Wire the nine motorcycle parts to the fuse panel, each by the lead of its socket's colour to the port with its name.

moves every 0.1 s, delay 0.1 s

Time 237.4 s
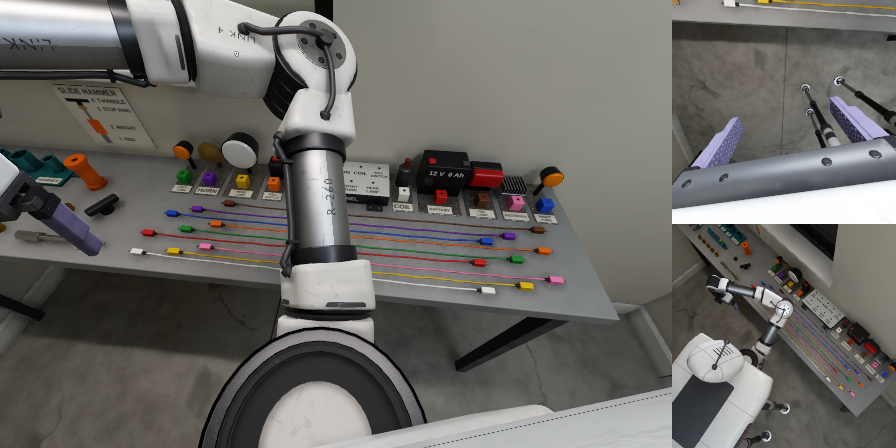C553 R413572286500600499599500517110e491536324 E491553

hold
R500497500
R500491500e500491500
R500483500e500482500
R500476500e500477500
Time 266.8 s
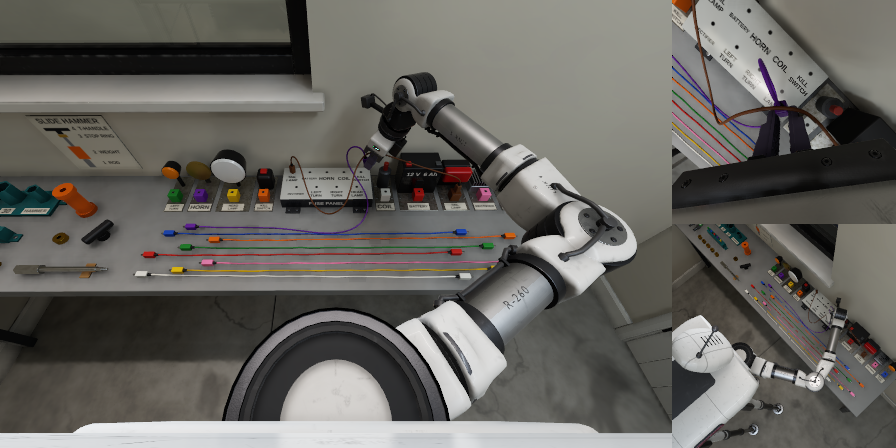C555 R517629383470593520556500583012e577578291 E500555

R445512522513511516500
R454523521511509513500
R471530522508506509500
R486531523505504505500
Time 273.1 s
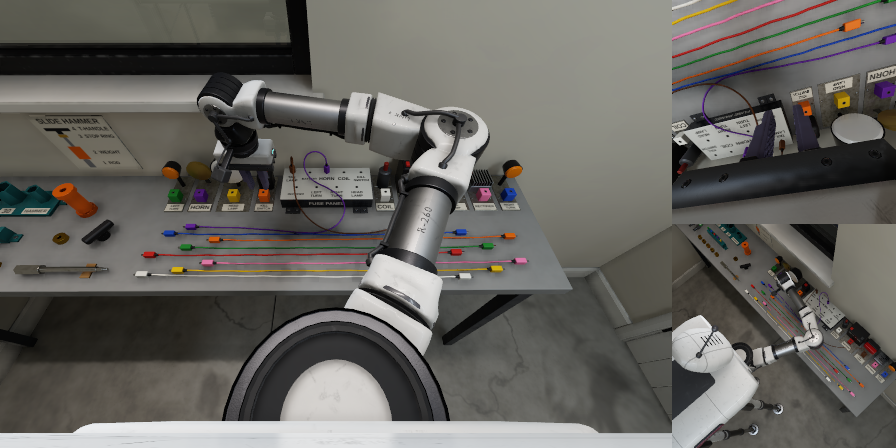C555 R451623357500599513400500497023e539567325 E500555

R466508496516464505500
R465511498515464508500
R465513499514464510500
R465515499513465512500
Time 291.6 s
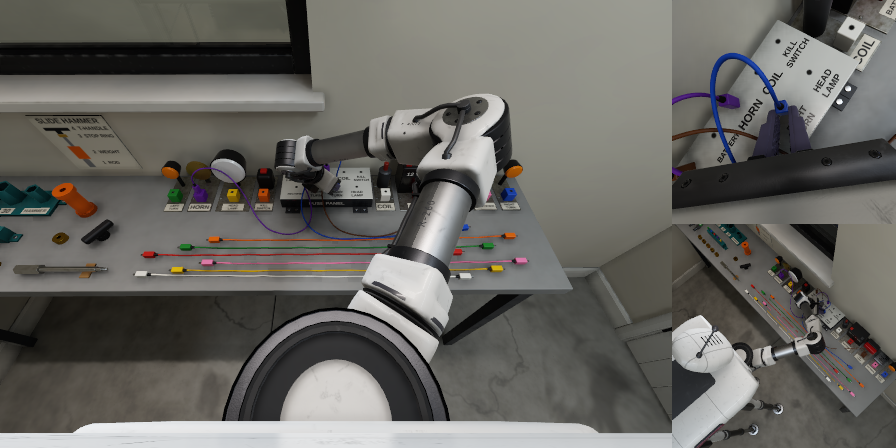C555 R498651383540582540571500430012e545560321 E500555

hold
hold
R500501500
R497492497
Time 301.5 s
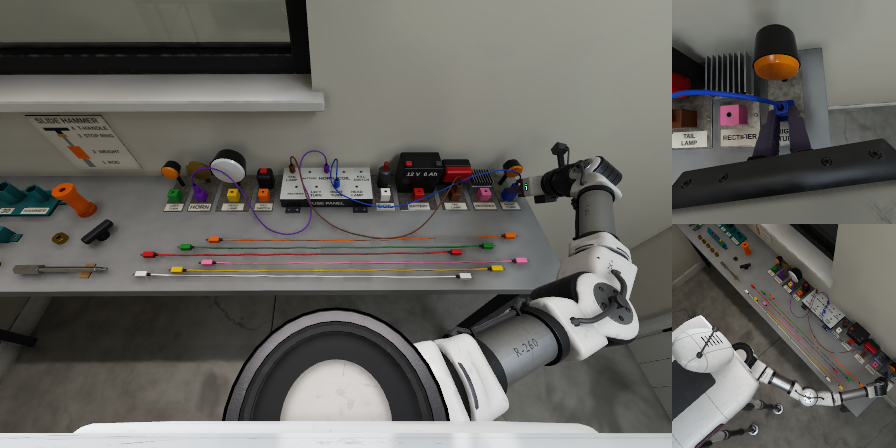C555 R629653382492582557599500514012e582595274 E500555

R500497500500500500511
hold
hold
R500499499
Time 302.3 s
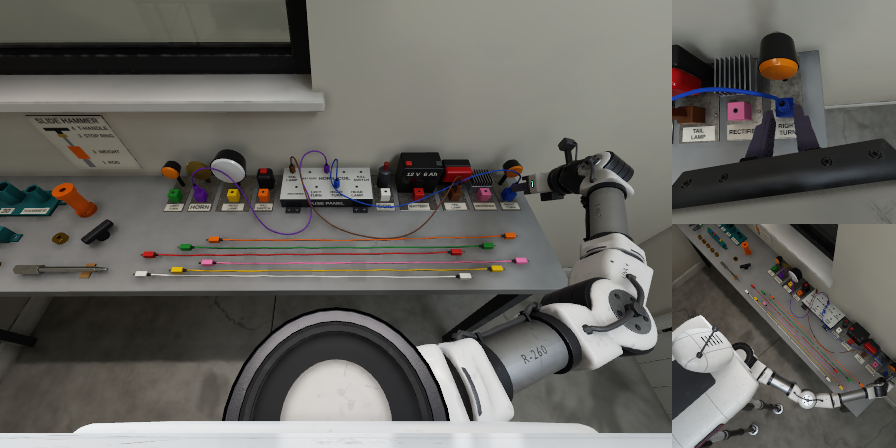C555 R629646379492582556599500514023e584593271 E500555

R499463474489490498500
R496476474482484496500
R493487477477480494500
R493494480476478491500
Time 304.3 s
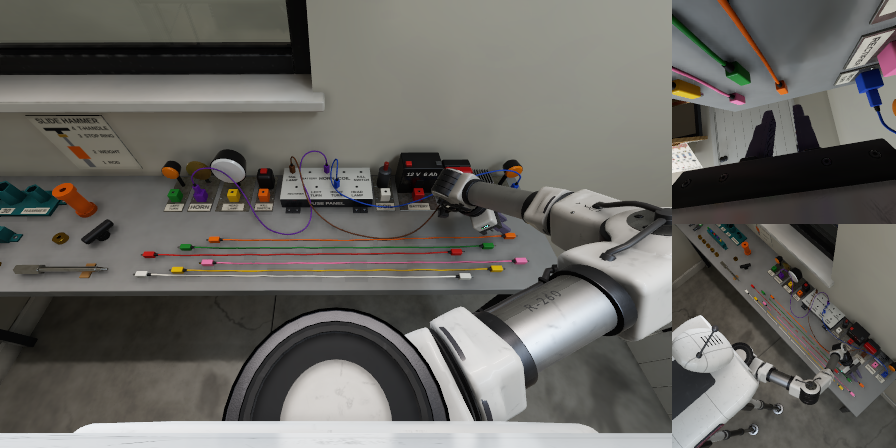C555 R608652348581559497504500600023e582563278 E500555

hold
R500500500500500500500
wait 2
R512503500500499500500
R524508500500498500500
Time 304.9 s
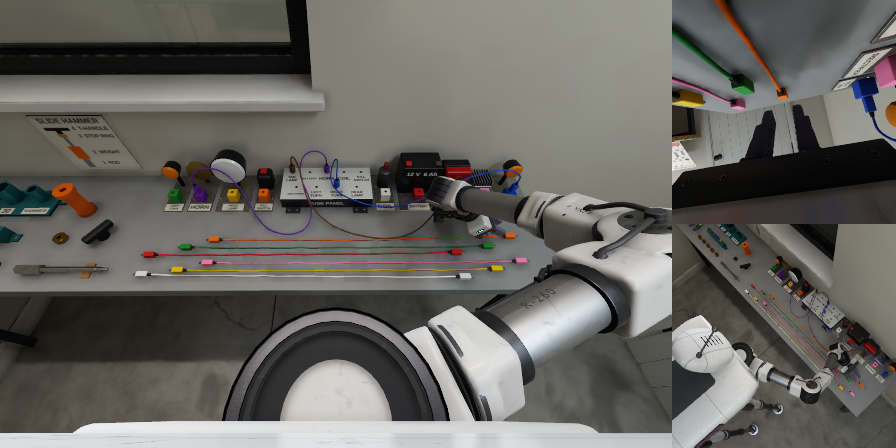C555 R607653348582557499501500600023e582565279 E500555

R527512499500498500500
R522513499500498500500
R515513500
R509512500500500500476
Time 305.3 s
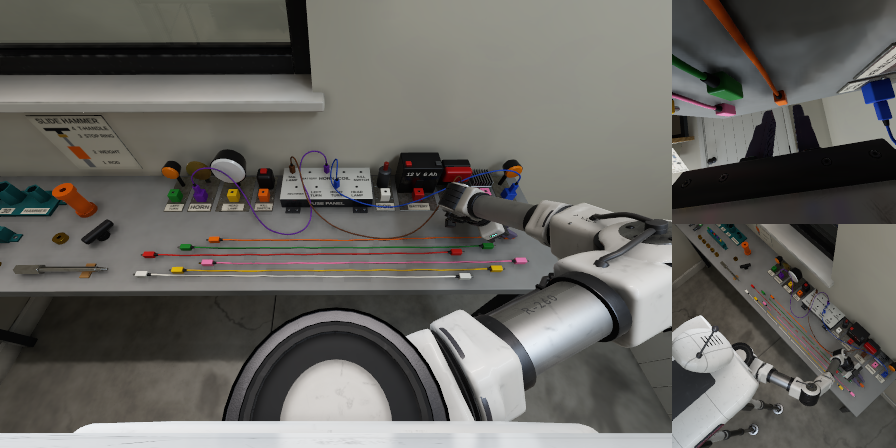C555 R617657348582557501499500600023e583568277 E500555

R504507500
hold
hold
hold
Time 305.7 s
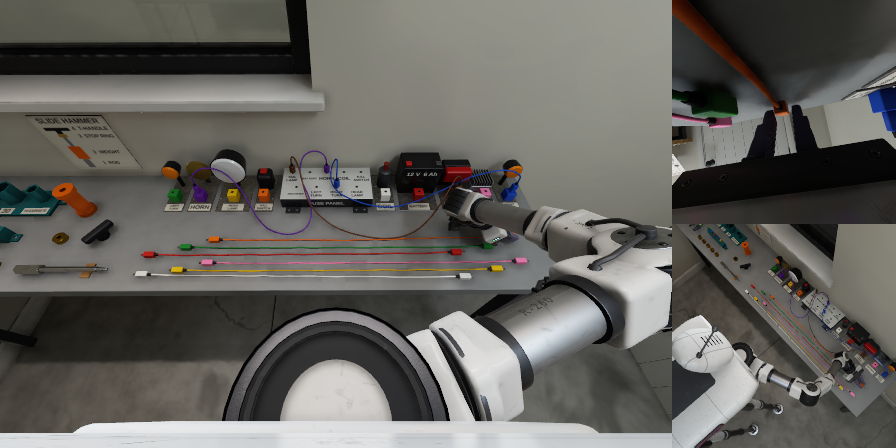C555 R620660348582557501499500600014e584570277 E500555

hold
R499498501500500501500
R495486503500502505500
R490472505500504509500
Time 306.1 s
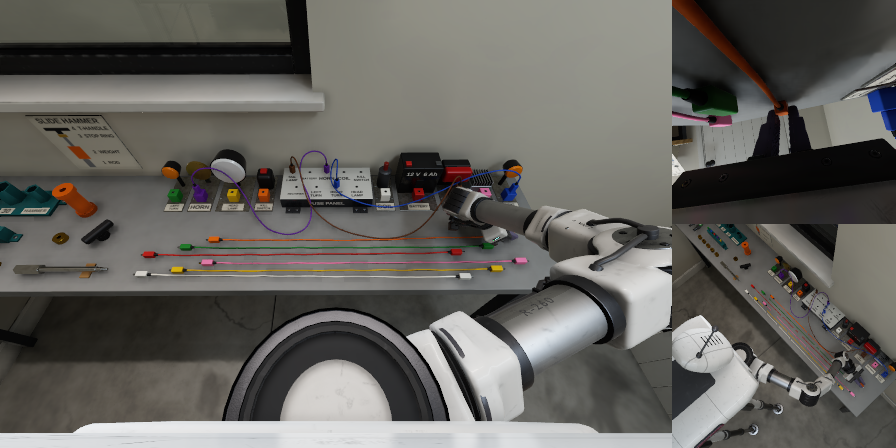C555 R619660348581558501499500600012e584570277 E500555

R485459507501506513500
R480453510501507517500
R470454516502509521500
R458460521503512524500
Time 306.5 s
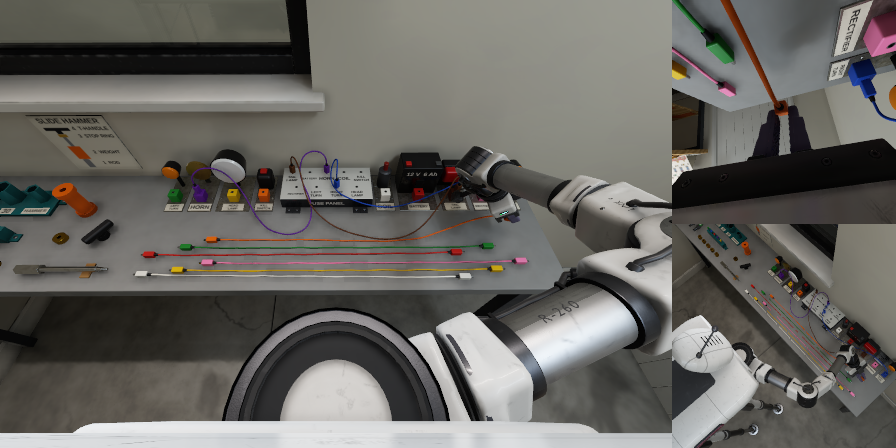C555 R612642352567574495508500600012e583560274 E500555

R447472527504514525500
R440484530505514526500
R436493530507514526500
R435495530509515525500
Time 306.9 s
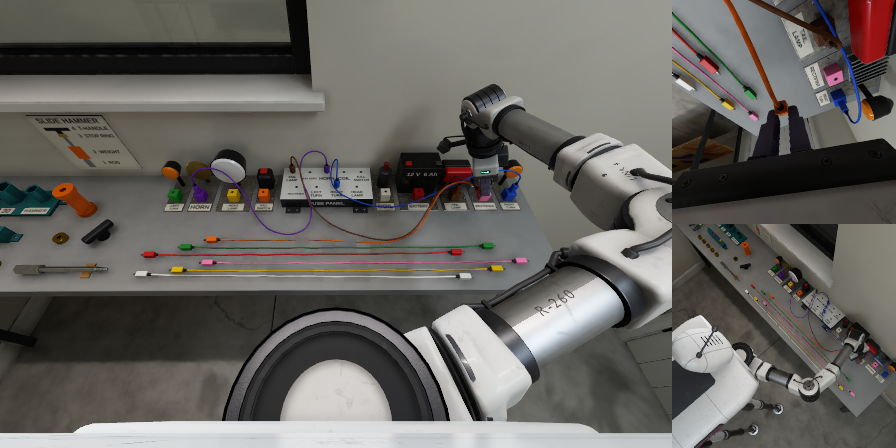C555 R589631363534594490528500596012e581558279 E500555

R434497529510515524500
R433497529511515524500
R433497527513515523500
R433497526514516523500
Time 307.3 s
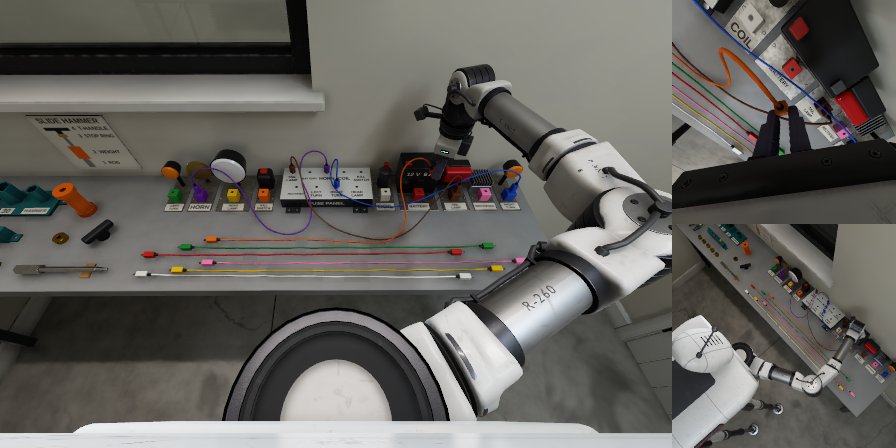C555 R560629375498600501549500587012e579565285 E500555

R433497526515515522500
R435500527516515520500
R440510527517514518500
R449521526516512515500e498539501
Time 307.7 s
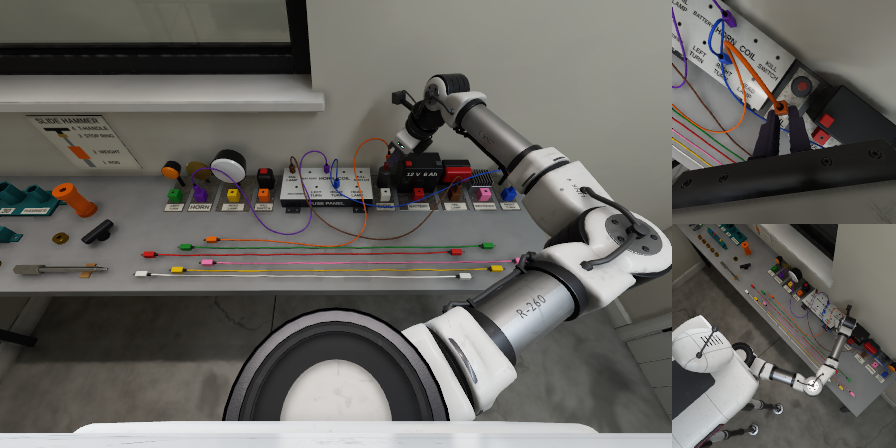C555 R532628386471592526567500574012e580574285 E500555

R466531524511509510500
R482535523507505506500
R492532519504503503500
R495525514502502501500
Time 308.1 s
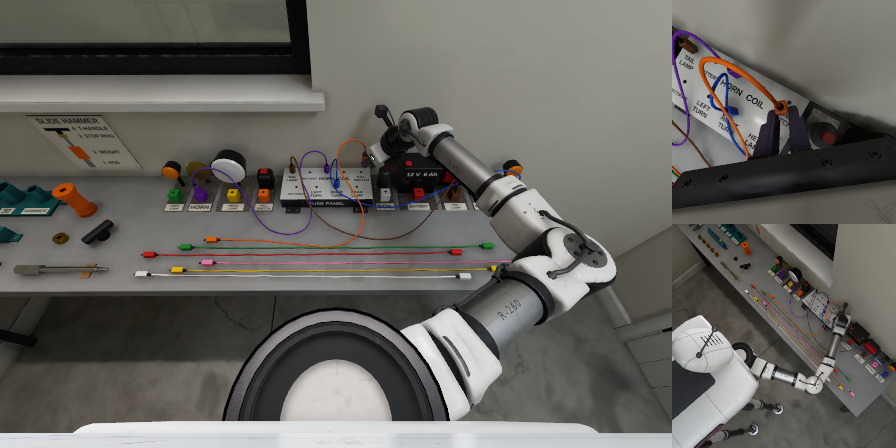C555 R519641396463583542575501566012e578588288 E500555

R498513508
R500504503501500500500
hold
hold
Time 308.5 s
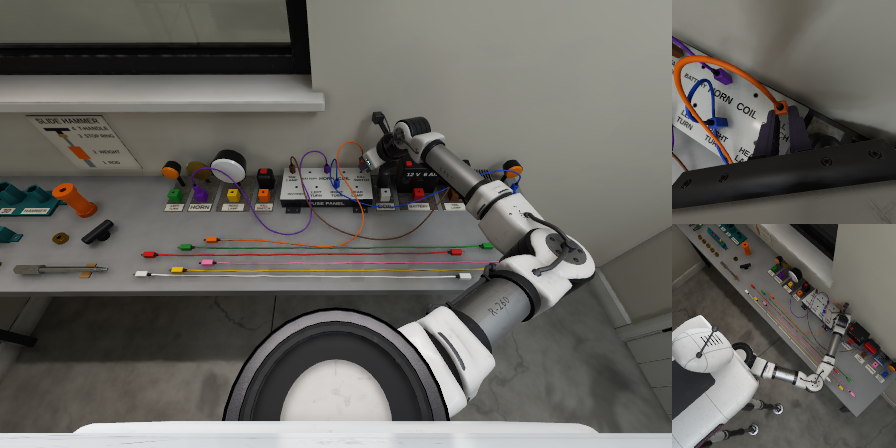C555 R519646399463582544576500565012e576592290 E500555

R500505500
R500510500
R500510500
R500508500
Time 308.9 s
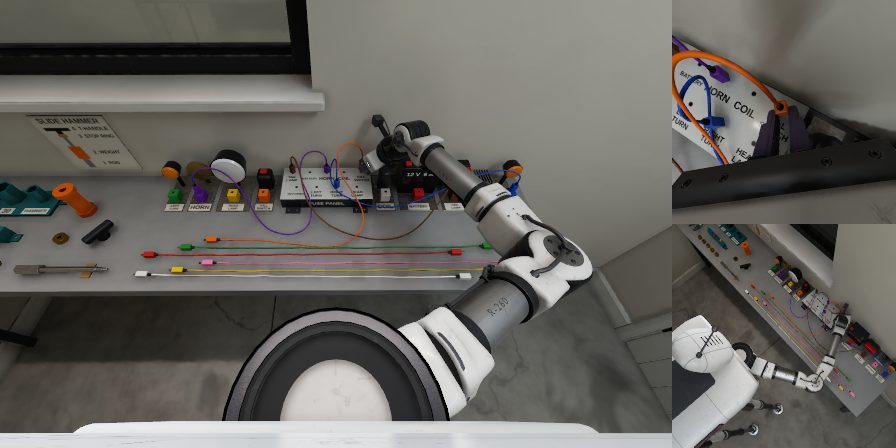C555 R519648399462582543576500565012e575593290 E500555

R500506500
R500506500
hold
hold
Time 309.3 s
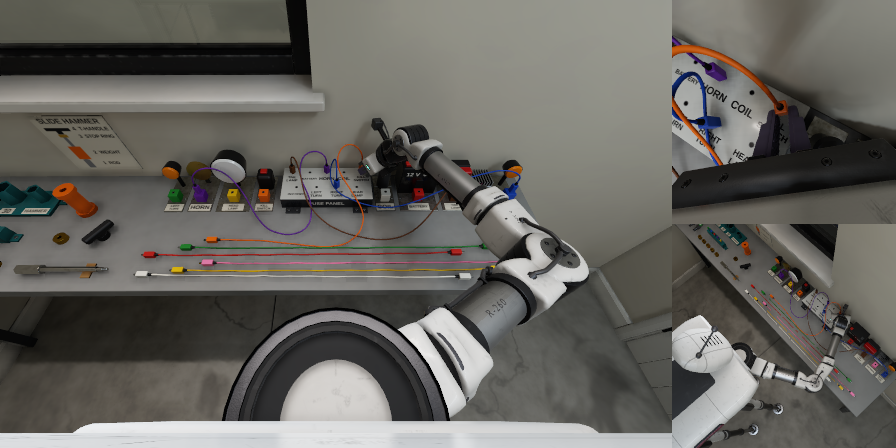C555 R518650400462581544576500565012e575595290 E500555

hold
R500511500
R499516501
R499516501
R499516501
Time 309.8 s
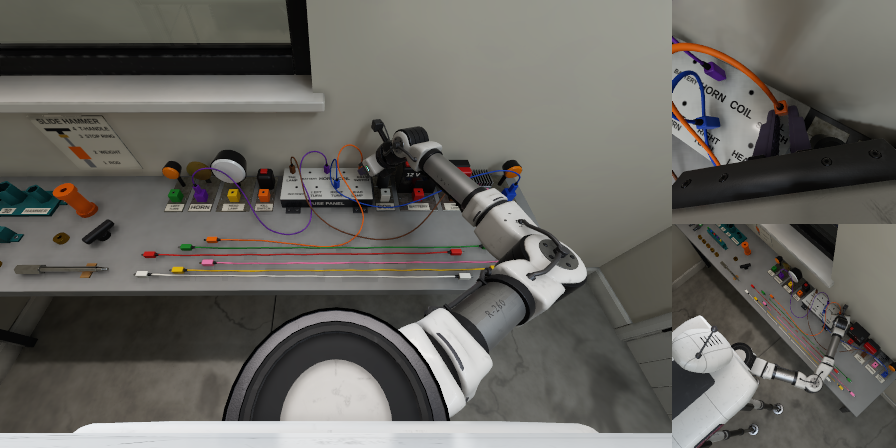C555 R518651400462581545576500565012e575596290 E500555

R500511500
R500504500
R500501500
R500499500
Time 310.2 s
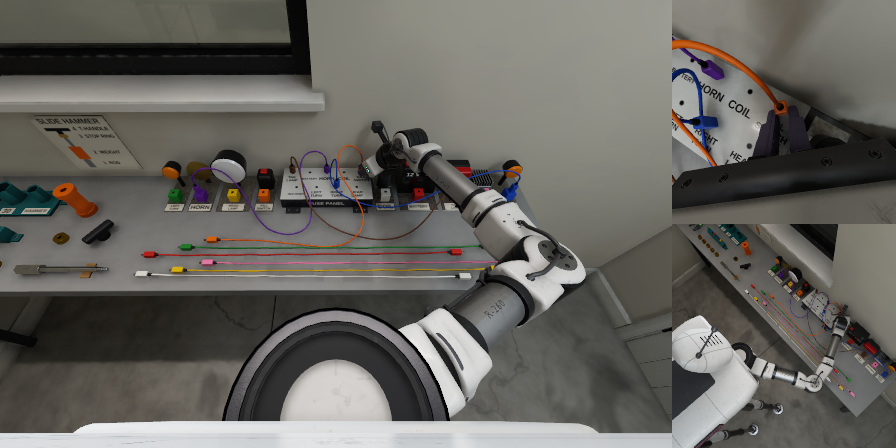C555 R518652400462581545576500565012e575596290 E500555

R500498500
hold
hold
R500498500500501500511
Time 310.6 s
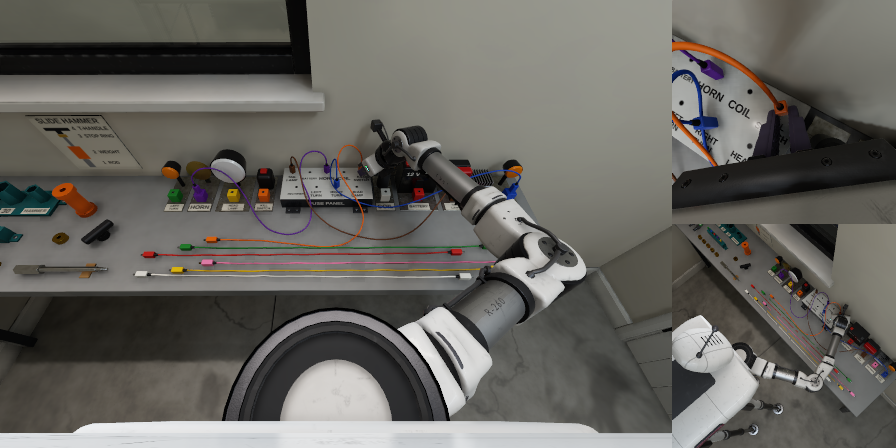C555 R518651399463582543576500565012e575595290 E500555

hold
hold
hold
hold
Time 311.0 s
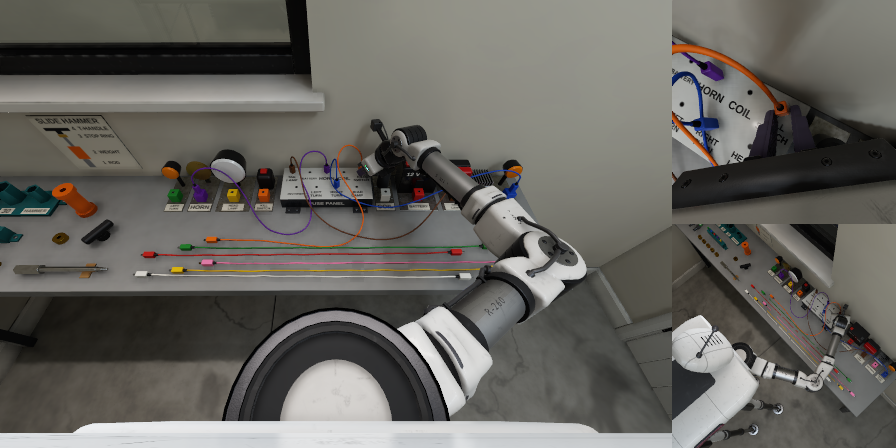C555 R518651400463582544576500565023e575595290 E500555

hold
R503493496
R508478491
R513464485500499500500
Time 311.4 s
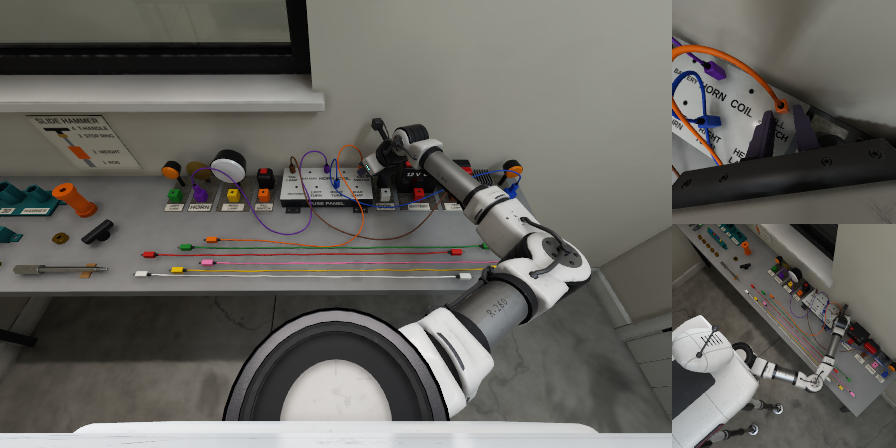C555 R519649398463582544576500564023e575594289 E500555

R517457479498498499500
R525462472493495494500
R535474463486490487500
R542487458482486482500
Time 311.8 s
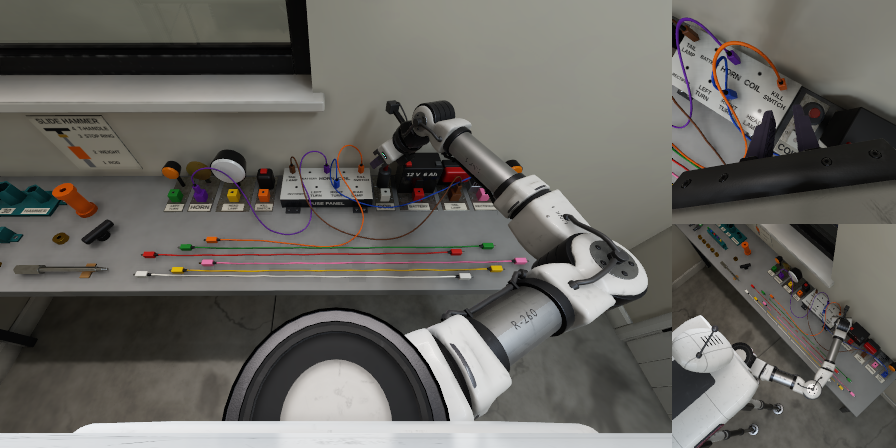C555 R528633388466587536573500568023e581584283 E500555

R544497457480484479500
R544503457480484476500
R543504458482484474500
R543504458483484473500
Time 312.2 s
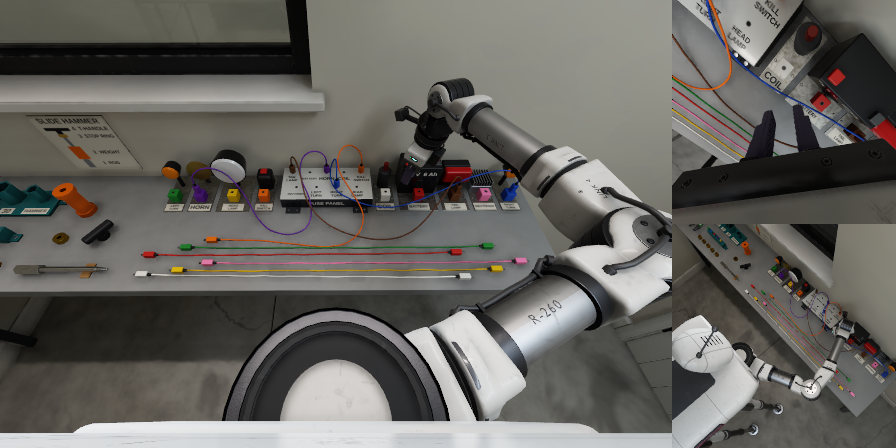C555 R547631370492599506555499583023e582569281 E500555

R544504458485484473500
R544505458486484472500
R543507459488484471500
R542511463490484471500e499483492
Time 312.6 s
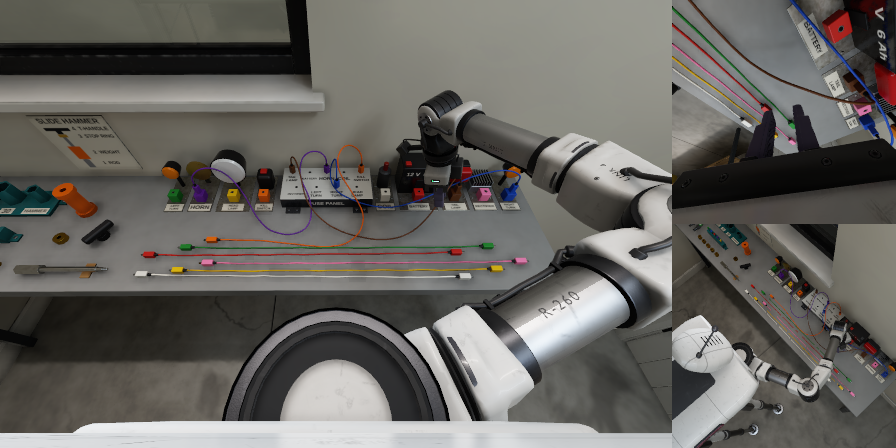C555 R565633353532594489534500594023e581556279 E500555

R542516467492483471500
R539523475494484473500
R533530486497486476500
R526533494498488481500
